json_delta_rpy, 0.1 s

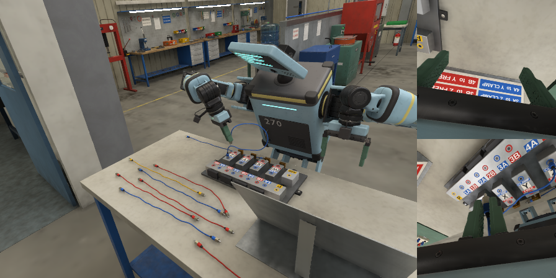R 478 -64 229, -14 32 -94, -50 -84 -21, 11. L 371 335 208, 20 0 -98, 0 100 0, 110. Base. Camera 1187 481 686, -65 -61 -45, -64 76 -10

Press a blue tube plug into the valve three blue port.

{"right": {"position": {"x": -0.2, "y": -0.5, "z": -14.3}, "rotation": {"roll": -0.1, "pitch": 3.0, "yaw": -2.3}, "grip": 0.00}}
